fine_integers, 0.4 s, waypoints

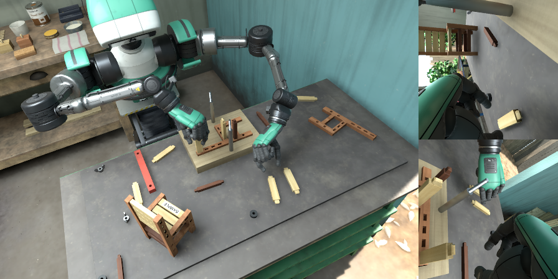R 524 69 168, 25 -11 -96, 60 80 6, 15, tips 15 26 124, 15 69 125, 7 43 74, -10 40 66, -22 39 60. L 658 266 75, 67 -4 -74, 5 100 -1, 22, tips 15 -21 124, 15 -73 125, 7 -43 74, -10 -40 66, -22 -39 60. Base. Camera 1126 -80 843, -64 21 -74, 40 91 -9
52429,6852,16767,9163,27186,-342,1508,1550,2580,12406,1513,6859,12522,650,4318,7411,-992,4047,6579,-2158,3889,5962,65795,26617,7458,611,24078,-353,2210,1479,-2098,12440,1511,-7289,12528,668,-4327,7389,-981,-4028,6601,-2167,-3934,5959,0,0,0

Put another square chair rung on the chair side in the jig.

55978,5489,12669,16227,27171,1690,1558,1562,2546,12411,1502,6842,12522,644,4334,7400,-993,4052,6562,-2120,3919,5899,68382,26019,4857,3879,23366,-1564,2212,1492,-2087,12440,1510,-7241,12525,660,-4393,7305,-984,-4035,6579,-2130,-3930,5899,2,-5,-2
